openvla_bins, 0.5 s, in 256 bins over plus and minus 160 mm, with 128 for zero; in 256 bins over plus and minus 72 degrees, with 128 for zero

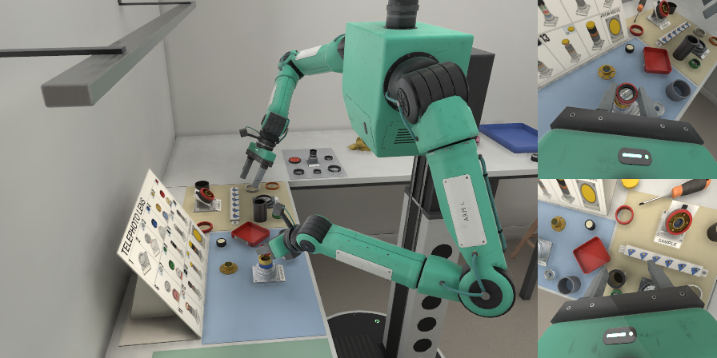R -67 3 1423, -41 90 16, -51 -37 77, 73. L -7 189 1151, -56 28 78, 71 -32 63, 39. Base. Camera 776, -1 -90 -44

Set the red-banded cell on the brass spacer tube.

128 128 128 128 128 128 169 127 138 131 128 128 128 67 128 128 128
